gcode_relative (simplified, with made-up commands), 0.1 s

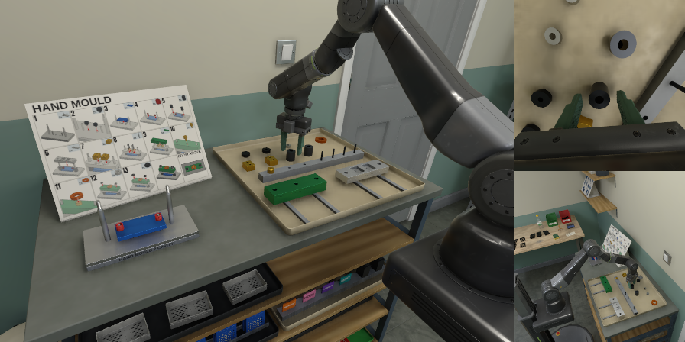R 710 -2 45, 0 0 -100, -87 -50 0, 52. Base. Camera -113 575 499, 77 -42 -48, -46 -89 3

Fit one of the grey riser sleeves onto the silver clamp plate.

G91 G1 X-0.1 Y-0.3 Z-0.3
